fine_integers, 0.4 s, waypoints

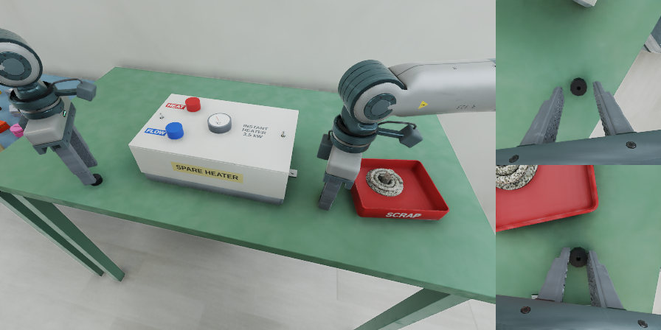R 421 -227 837, 0 0 -100, -86 51 0, 26. L 554 299 860, 0 0 -100, -98 -21 0, 45. Camera 134 -11 1280, 68 -9 -73, -14 -99 0
42064,-22654,83701,15568,-27271,-24,2621,55438,29888,86050,-24391,19775,-52,4525

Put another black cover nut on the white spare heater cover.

42090,-22635,83697,15570,-27271,-35,1651,55394,29768,83741,-24394,19786,-44,4525
